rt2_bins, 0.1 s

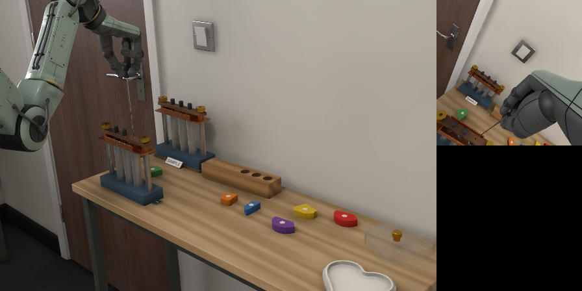R 609 282 362, 9 1 -100, 99 15 9, 1, tips 20 46 148, 31 64 150, 7 67 150, -14 52 67. Base. Camera -97 -1155 749, 53 77 -36, 81 -58 -5

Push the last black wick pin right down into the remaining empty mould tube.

0 128 128 126 128 128 128 255 128 128 128 128 128 128 128 128 128 128 128 128 128 128 128
